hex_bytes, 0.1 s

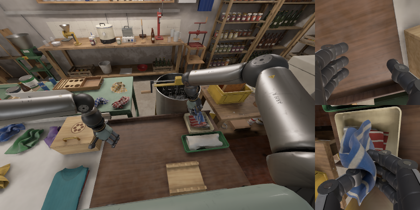R 282 596 496, 37 93 4, -92 37 -11, 2, tips 0 -7 143, 23 7 145, 0 13 147, -23 6 145. L -289 601 275, -2 100 -1, -96 -2 27, 60, tips 0 40 145, 23 -37 147, 0 -37 147, -23 -38 147. Base. Camera 776, 0 73 69, 100 0 0

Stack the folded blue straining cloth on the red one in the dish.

7D975B8448418017FFFFF800800800800800800800800800800800800800800800800800800867800800800800800800800800800800800800800800800
